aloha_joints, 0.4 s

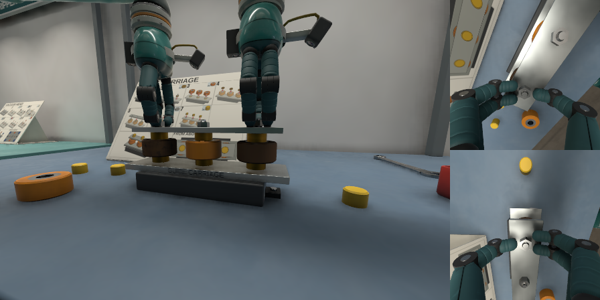R joints 141 39 -88 99 -65 82 83, 425 43 101, 0 -1 -100, -100 -7 0, 22, tips 0 -20 129, 12 18 130, -12 19 131. L joints 121 84 -73 122 -71 92 -87, 425 216 101, 1 -1 -100, -90 -43 0, 21, tips 0 20 130, 12 -18 131, -12 -18 131. Torso joints 370. Base. Camera 183 26 101, 95 27 -14, 27 -96 0
[2.112, 1.458, -1.269, 2.134, -1.237, 1.613, -1.527, 0.17, 0.000, 0.020, 0.130, 0.012, -0.018, 0.131, -0.012, -0.018, 0.131, 2.461, 0.677, -1.542, 1.721, -1.134, 1.436, 1.447, 0.17, 0.000, -0.020, 0.129, 0.012, 0.018, 0.130, -0.012, 0.019, 0.131, 0.370, 0.000, 0.000, 0.000]

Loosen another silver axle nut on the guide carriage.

[2.045, 1.451, -1.181, 2.137, -1.251, 1.647, -2.437, 0.16, 0.000, 0.020, 0.130, 0.012, -0.018, 0.130, -0.012, -0.018, 0.131, 2.570, 0.677, -1.682, 1.727, -1.040, 1.332, 2.318, 0.17, 0.000, -0.020, 0.129, 0.012, 0.019, 0.131, -0.012, 0.019, 0.131, 0.369, 0.000, 0.000, 0.000]
